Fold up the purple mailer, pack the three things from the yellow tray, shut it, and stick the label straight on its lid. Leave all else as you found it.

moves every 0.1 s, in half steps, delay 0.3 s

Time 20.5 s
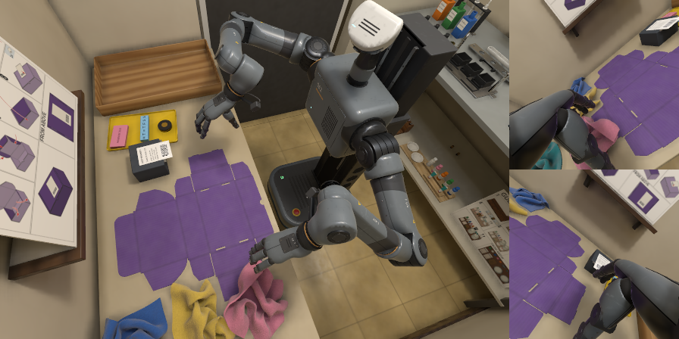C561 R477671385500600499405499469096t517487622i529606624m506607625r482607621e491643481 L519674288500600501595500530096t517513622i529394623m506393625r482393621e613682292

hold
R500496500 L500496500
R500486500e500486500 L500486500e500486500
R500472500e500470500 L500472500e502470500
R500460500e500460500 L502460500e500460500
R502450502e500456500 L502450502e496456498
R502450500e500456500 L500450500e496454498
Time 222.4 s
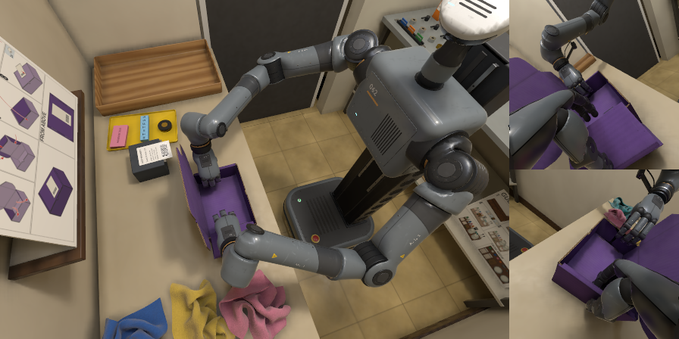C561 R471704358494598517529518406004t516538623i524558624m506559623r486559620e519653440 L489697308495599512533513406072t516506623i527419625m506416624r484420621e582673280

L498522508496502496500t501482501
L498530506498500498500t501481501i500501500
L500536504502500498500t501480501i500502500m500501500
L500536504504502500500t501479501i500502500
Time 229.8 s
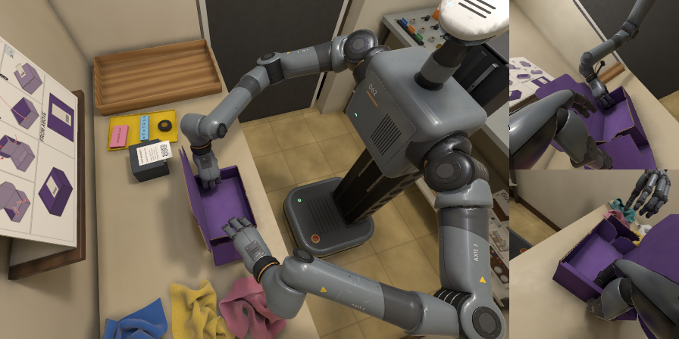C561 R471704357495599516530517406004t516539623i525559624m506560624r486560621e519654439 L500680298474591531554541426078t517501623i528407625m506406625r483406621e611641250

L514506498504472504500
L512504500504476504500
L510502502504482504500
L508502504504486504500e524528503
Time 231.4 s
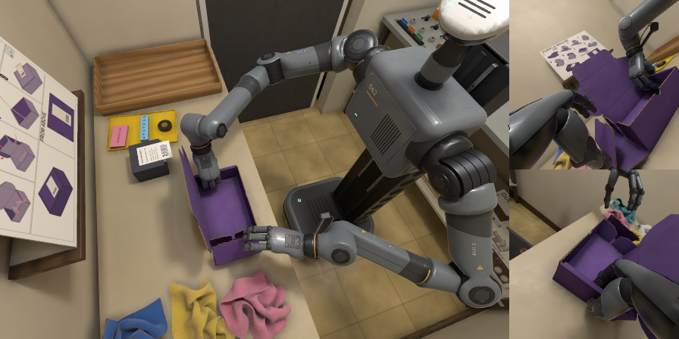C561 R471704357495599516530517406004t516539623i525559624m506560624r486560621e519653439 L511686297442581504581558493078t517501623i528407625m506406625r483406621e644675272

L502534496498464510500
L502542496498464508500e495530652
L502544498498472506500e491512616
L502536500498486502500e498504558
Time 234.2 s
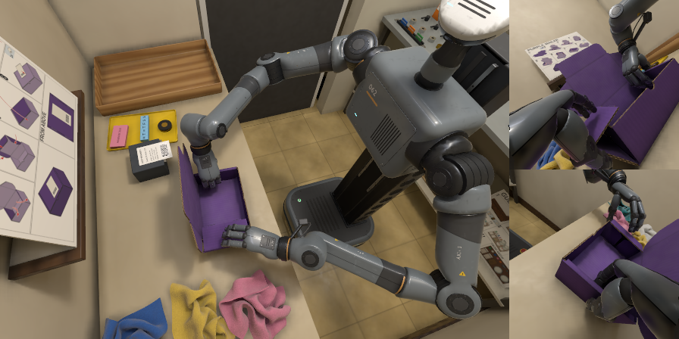C561 R471704357495599516529517406004t517539623i525560624m506560623r486558621e519654439 L495695303445582516578557476078t516501623i528407625m506406625r483406621e623661258

L488498508496530490500t502466497i499516500m500509499
L488498510496530490500t501508499i500496499m500501500r500499500e424396494
Re498494500 L488498512494530488500i501491499r500499500e424410506
L492500508494522490500t500522499e444438510
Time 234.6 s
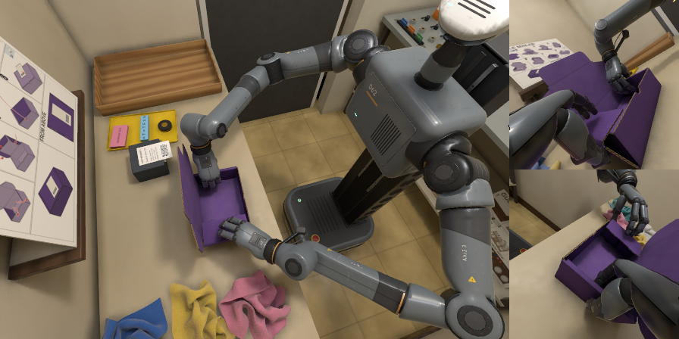C561 R471704357495599516529517406004t517539622i525560624m506560623r486558621e519654439 L493695306456586524575550456061t516490624i527414626m506410625r484412621e612643251

L498502504498510494500t501512499
Lt501506499
R502500500 Lt501502500
Lt501498500
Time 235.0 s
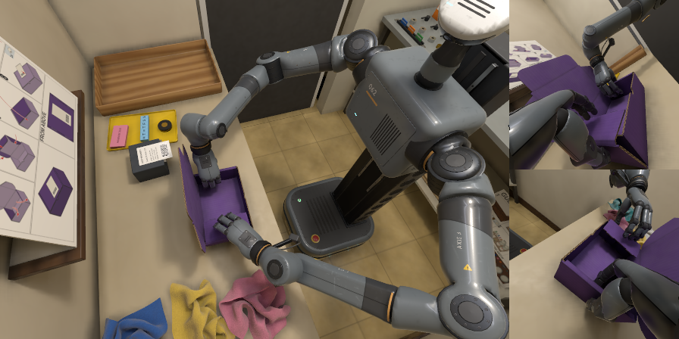C561 R471704357495599516530517406004t517539622i525559624m506560623r486558621e519653440 L491695308468590528567543439069t516497623i527412625m506412625r484411621e598624251

Lt501499500i500501500m500501500
L498500504498508500500t500493501i500503500r500506500
L494500506496520498500t500482501i499509500m500504499
L492500506496526496500t501473500i499512499m500507499
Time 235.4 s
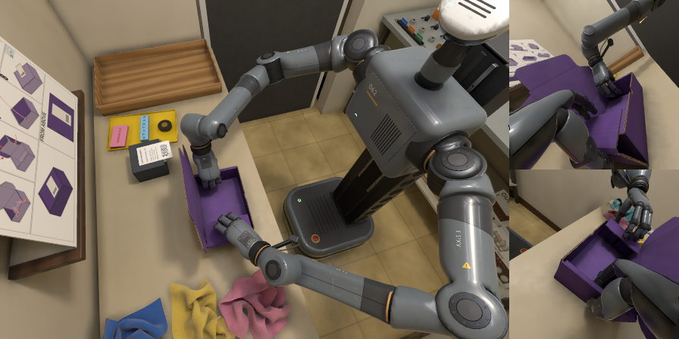C561 R471704357495599516530517406004t517539622i525559624m506560623r486558621e519653440 L492695308469591529567542439075t517503623i527411625m506411625r484411621e597624251

L492502506496526496500t502468498i499515499m500508499
L492502506494526494500t501485499i500505500m500503500
L492502506492526494500t500506500i500495501m500501501r500503500
L492504506490526494500t501512500i501491501m500498501r500501500
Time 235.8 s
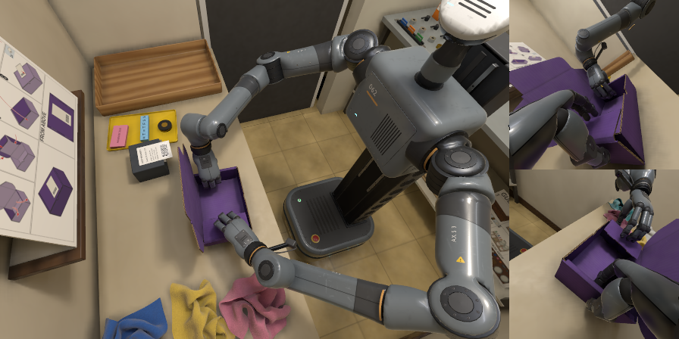C561 R471704357495599516530517406004t517539622i525560624m506560623r486558621e519653440 L491696309474592530559540430055t517489624i527420624m506416624r484416621e591620253

L492506502488526494500t501507499i500497500m500502500r500504500
L492506500488526494500t501503500i500499500m500501500r500502500
L494504500488526494500t500502500i500501500r500501500
L494506500488520494500t500498500r500504500
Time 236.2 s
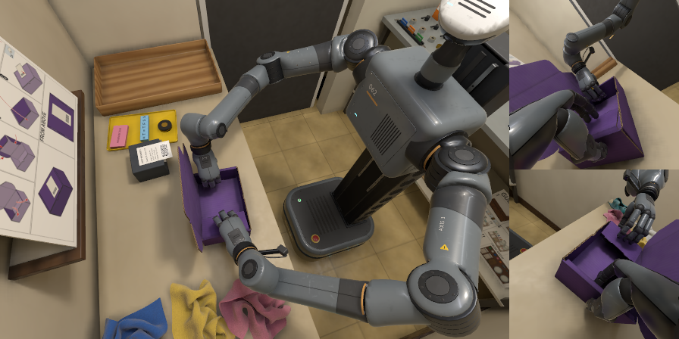C561 R471704357495599516529517406004t517539623i525559624m506559623r487557621e519653440 L490697310484595528545532417051t517487624i526421625m506419624r484418621e581616258

L492506500486510494500t500483499i499508499m500503500r500505500
L490506498486506494500t501471496i499514498m500507499
L490506496486504494500t502465493i499517497m500509498
L492506498484504494500t502475493
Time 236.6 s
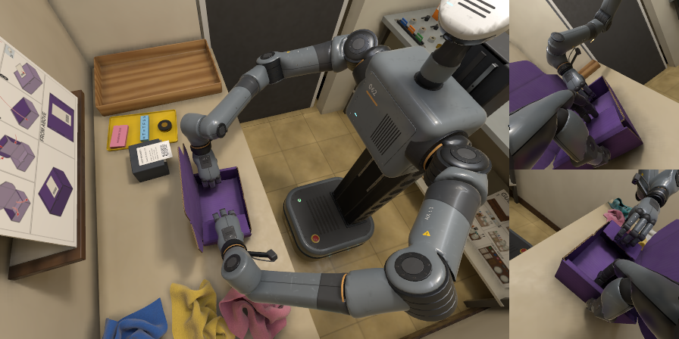C561 R471704357495599516529517406004t517539623i525559624m506559623r487557621e519653440 L489698309493597521530522407055t517492623i527421625m506420624r485421621e573615264

L490506502486504496500t502475492i499514497m500510499r500505500
L492510504488504498500t502478493i499512497m500509499r501509500
Rt502528487m500498499 L496516504492502498500t502478493i499511497m500508499r501509500
L500522502496500498500t502478492i499509497m500506499r501508500
